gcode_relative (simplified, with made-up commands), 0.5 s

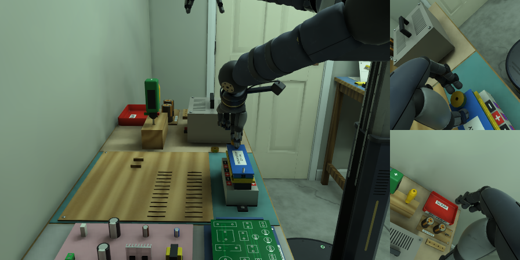R 484 -155 437, 0 0 -100, 100 0 0, 96, tips 15 -12 123, 21 106 124, 4 106 125, -13 107 122, -28 104 102. L 379 216 99, -1 0 -100, 4 100 0, 32, tips 15 -23 125, 24 -70 125, 6 -70 125, -10 -41 65, -22 -39 59. Base. Camera 443 1026 430, 6 -93 -35, -100 -6 1

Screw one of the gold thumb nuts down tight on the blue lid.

T2 G91 G1 X0.1 Y-0.4 Z-0.5 A0.1 B0.0 C34.3 S20.4
T2 M100 (thumb) 0.0 -7.8 0.0
T2 M100 (index) 0.0 5.9 0.0
T2 M100 (middle) 0.0 7.2 0.1
T2 M100 (ring) 0.0 1.0 1.1
